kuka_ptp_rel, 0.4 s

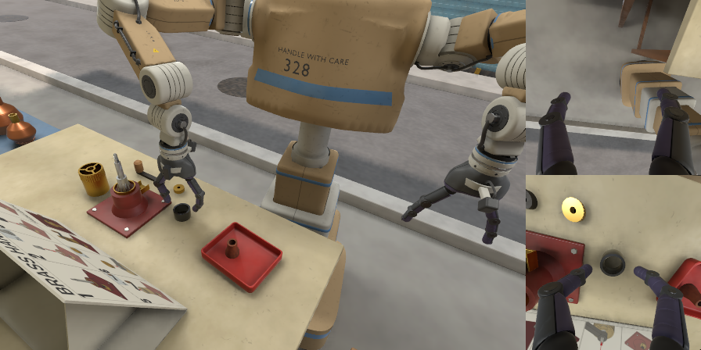R joints 101 29 -123 100 -61 3 69, 391 -252 849, 1 0 -100, -1 100 0, 62, tips 0 -40 146, 0 39 147. L joints -50 136 43 122 -61 14 -110, 338 330 955, 0 0 -100, 0 -100 0, 126, tips 0 75 146, 0 -74 147. Torso joints 509. Base. Camera 842 93 1368, -76 -23 -61, -33 94 6

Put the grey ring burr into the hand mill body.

R: PTP_REL {A1 -0.88, A2 -0.37, A3 -0.21, A4 -1.22, A5 0.35, A6 0.12, A7 -0.70}
R: GRIP(56.7)
R: SET_thumb({thumb_x 0.0, thumb_y 5.1, thumb_z 0.0})
R: SET_index({index_x 0.0, index_y -6.1, index_z 0.1})
